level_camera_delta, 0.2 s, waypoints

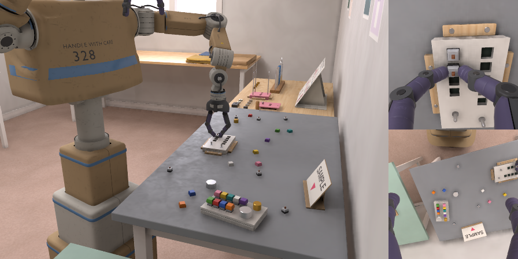R -143 22 1075, 0 100 0, 60 0 80, 126, tips 0 -74 146, 0 74 147. L 91 502 1332, 0 100 1, 94 0 -34, 10, tips 0 14 146, 0 -13 146. Base. Camera 1378, 0 34 94, 100 1 0

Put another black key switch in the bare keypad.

R500500500500500500500 L500500500500500500490t500499499i500502499
